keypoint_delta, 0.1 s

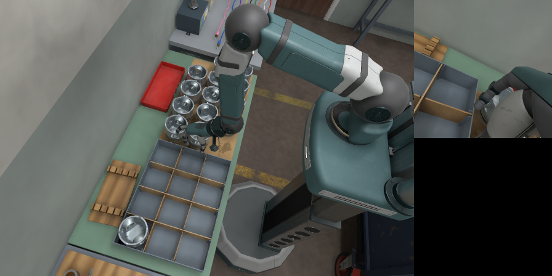R 53 925 502, -8 99 -14, -85 0 53, 81, tips 15 -1 125, 21 65 126, 4 126 121. Base. Camera 1069, 11 86 50, 99 -12 0

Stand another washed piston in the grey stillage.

R533504554489500488501500519t500500500i500500500m500500500
